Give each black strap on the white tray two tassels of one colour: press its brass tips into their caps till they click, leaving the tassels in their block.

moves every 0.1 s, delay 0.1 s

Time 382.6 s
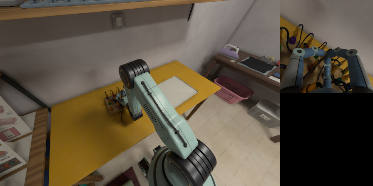C549 R457649382447502585584489553004t500488631i507507632m495506632e492561328 E466549

R498503500
R500503500
R503502500
R506501501
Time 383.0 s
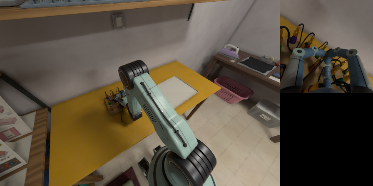C549 R457650382447502585584489553004t500488631i507507632m495506632e491562328 E466549

R507501501
R506500500
hold
hold
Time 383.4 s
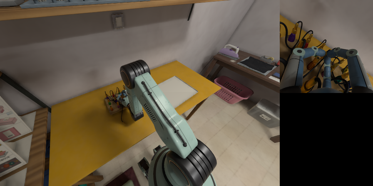C549 R460651382447503585584489553004t500488631i507507632m495506632e493562330 E466549

R497499500
R494497500
R494497500
R496497500
